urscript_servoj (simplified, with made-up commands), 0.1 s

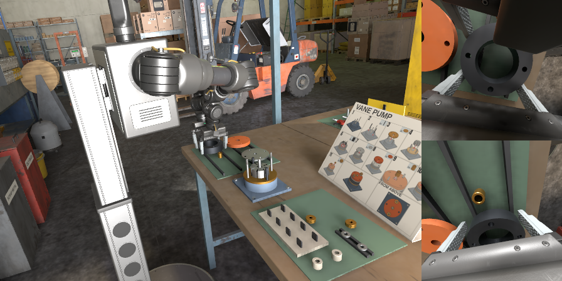R joints 79 -18 -114 80 -57 -10 103, 391 157 29, 2 21 -98, -99 10 0, 110. L joints 80 44 -116 116 -52 -15 61, 399 238 29, -1 -21 -98, -100 9 -1, 110. Torso joints 835. Base. Camera -148 -1005 575, 39 85 -37, 89 -45 -11
right: servoj([1.3763, -0.3096, -1.9813, 1.4018, -0.9864, -0.1738, 1.7969])
right: rq_move(0)
left: servoj([1.3957, 0.7646, -2.0167, 2.0325, -0.9056, -0.2656, 1.0565])
left: rq_move(0)
set_torso([0.835])
set_base([0.000, 0.000, 0.0000])

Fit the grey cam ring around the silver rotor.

right: servoj([1.3658, -0.3183, -1.9772, 1.3812, -0.9532, -0.1877, 1.7843])
right: rq_move(1)
left: servoj([1.3837, 0.7572, -2.0070, 2.0302, -0.8759, -0.2507, 1.0447])
set_base([0.000, 0.000, 0.0001])
